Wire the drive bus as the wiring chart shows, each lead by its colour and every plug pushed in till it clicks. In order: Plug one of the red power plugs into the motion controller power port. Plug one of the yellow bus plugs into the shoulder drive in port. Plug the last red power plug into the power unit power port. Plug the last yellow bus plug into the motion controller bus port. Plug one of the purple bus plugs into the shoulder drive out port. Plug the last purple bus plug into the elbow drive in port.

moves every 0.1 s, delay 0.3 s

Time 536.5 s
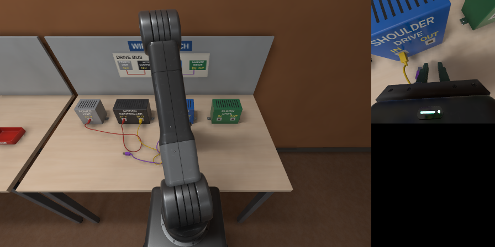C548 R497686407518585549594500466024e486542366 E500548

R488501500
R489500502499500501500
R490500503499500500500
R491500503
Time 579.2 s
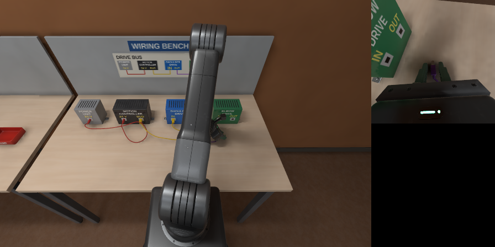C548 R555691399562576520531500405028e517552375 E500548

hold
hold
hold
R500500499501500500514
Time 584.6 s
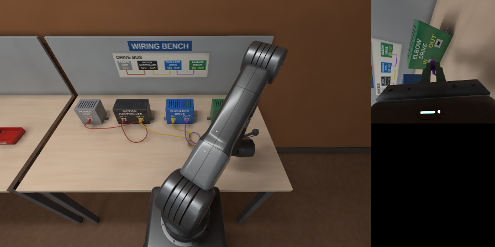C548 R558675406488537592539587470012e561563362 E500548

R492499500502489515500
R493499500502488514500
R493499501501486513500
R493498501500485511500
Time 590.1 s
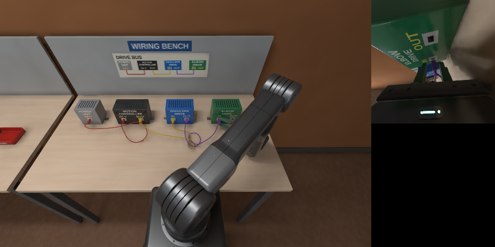C548 R551681419429516568503598480032e576585360 E500548

R501499498502498485500
R500499498503497483500
R499500498503497481500
R499500499502497481500
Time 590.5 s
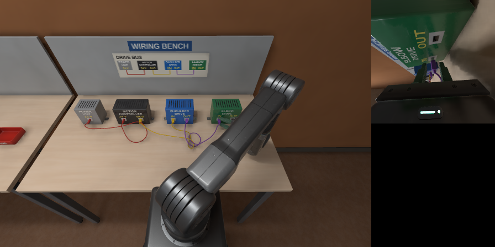C548 R552681418430526567520597483032e575579359 E500548

R499499499502497481500
R498499499502497481500
R498499499502498482500
R499499499502498482500
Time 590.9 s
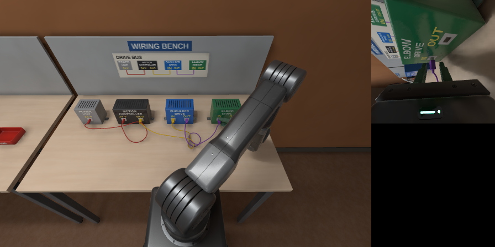C548 R552682418437542565547588488032e570571358 E500548

R498499499503498481500
R498500499503498481500
R498500500502498481500
R499499499502499481500
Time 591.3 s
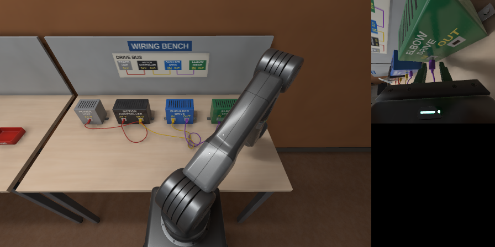C548 R551682418449556565569572493032e564562359 E500548

R498499499502499481500
R498500499502499481500
R498500500503499481500
R498500501503500481500
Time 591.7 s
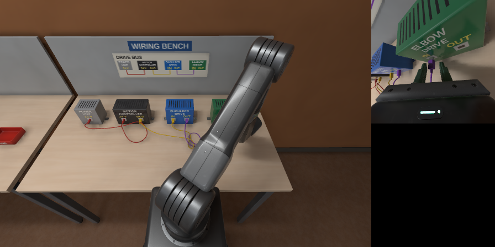C548 R551682418464566566587550497032e555556361 E500548

R498500501502500481500
R498500501502500482500
R498501500502500483500
R499501500502500485500
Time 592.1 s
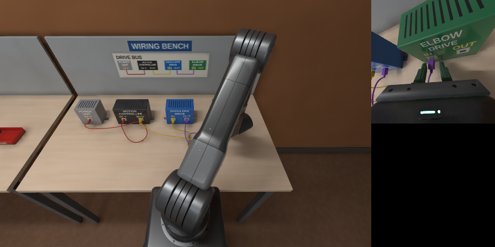C548 R551682418483571568597524500032e543552366 E500548

R499500501502500489500
R499500500501500493500
hold
hold
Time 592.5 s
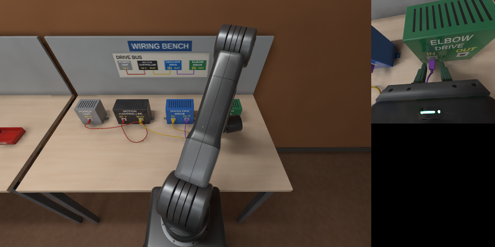C548 R551683418497571570600504501032e535552369 E500548

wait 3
R500498500
R500496500
R500496500500500499468
hold
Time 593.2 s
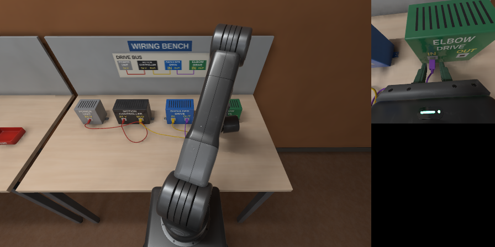C548 R550683418500571571600500501032e532552370 E500548

R499499500
hold
hold
hold
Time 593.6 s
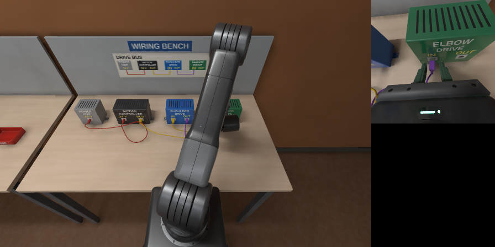C548 R551682419500571571600499501020e532551370 E500548

R499500500502500500500
R499500500503500500500
R499500500505500500500
R499500501506500500500
R499500502506500500500
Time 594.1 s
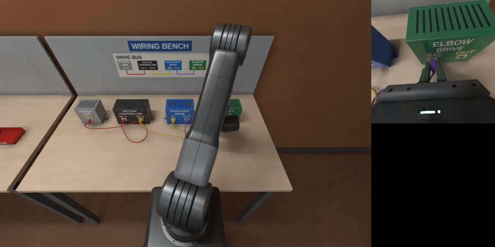C548 R551682419500570572600499500015e532552370 E500548

R499500503
R500499505502499500500
R500499506
R500499507
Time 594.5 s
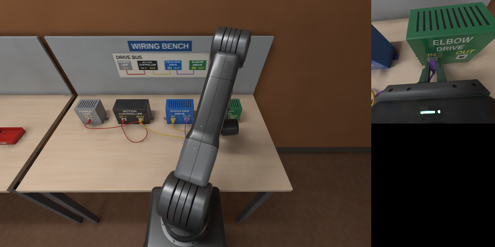C548 R550682419501565576600499500015e533554372 E500548

R499499508
R499499509
R499499508501500500500
R500499509
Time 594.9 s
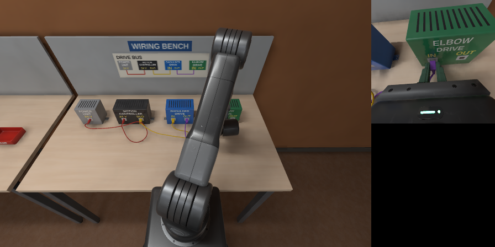C548 R551682421500564577600499501015e533555373 E500548

R500500500500500500500
R500500500501500500500
hold
hold
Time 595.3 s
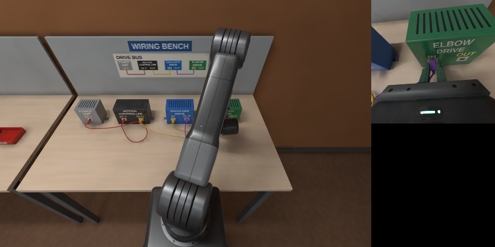C548 R551682421500565576600500500015e533554373 E500548

hold
hold
R499499499
hold
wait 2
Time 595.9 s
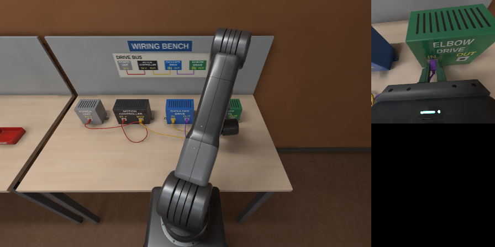C548 R551682421500564577600500500015e533555372 E500548

R500499499500500500514
hold
hold
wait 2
R499497498
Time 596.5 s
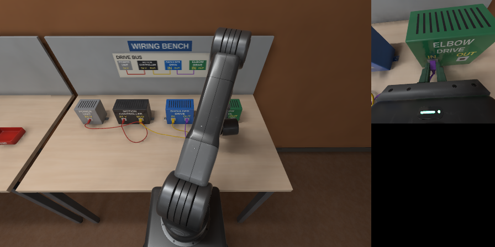C548 R551682421500564576600500500028e533555372 E500548

R499495497501500500500
R499490494
R500485490
R500477484
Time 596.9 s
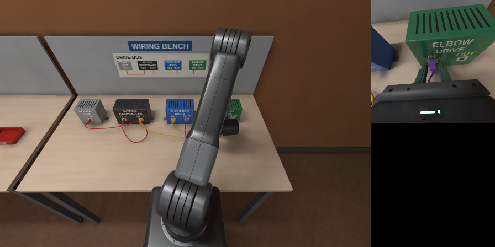C548 R551682420500564577600500500029e533554371 E500548

R499471480500500500522
R499468475
R499466471
R500467468
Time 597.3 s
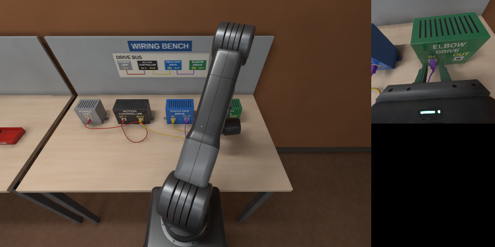C548 R551674415500564577600500500029e533545364 E500548

R499469466
R499475468
R499481472
R500488479
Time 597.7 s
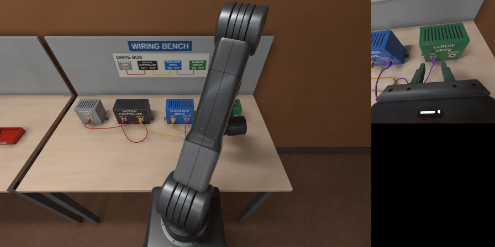C548 R551660403500564577600500500050e532532350 E500548

R500493486
R499497492
hold
hold
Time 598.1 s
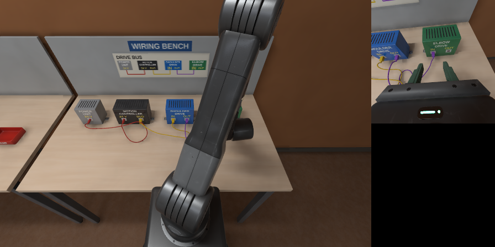C548 R551653392500564577600500500051e533526342 E500548

hold
hold
hold
hold
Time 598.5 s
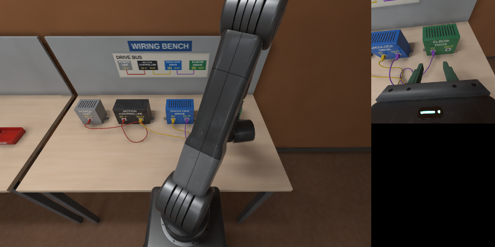C548 R551652391500564577600500500051e533526341 E500548

hold
hold
hold
hold
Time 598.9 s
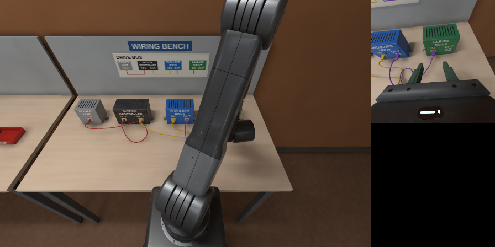C548 R551652391500564577600500500051e533526341 E500548

hold
hold
hold
hold
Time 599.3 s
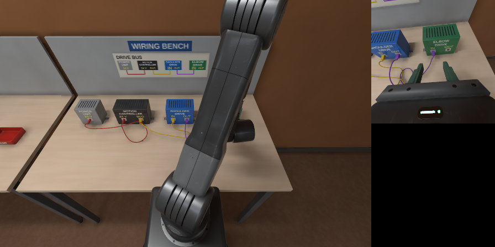C548 R551652391500564577600500500051e533526341 E500548

done
